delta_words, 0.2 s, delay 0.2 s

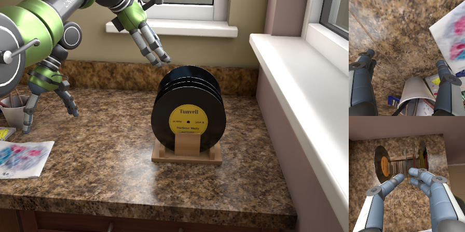R -25 219 780, 57 82 -3, -5 0 -100, 10, tips 0 -14 145, 12 13 146, -12 13 146. L -333 421 853, 0 100 0, -61 0 -79, 126, tips 0 75 145, 12 -74 147, -12 -74 147. Camera 454, 1 43 90, 100 -2 0

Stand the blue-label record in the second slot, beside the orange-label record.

R right 1 down 17 near 1 open 1t500499500i500500500m500500500 L right 0 tipaway 0
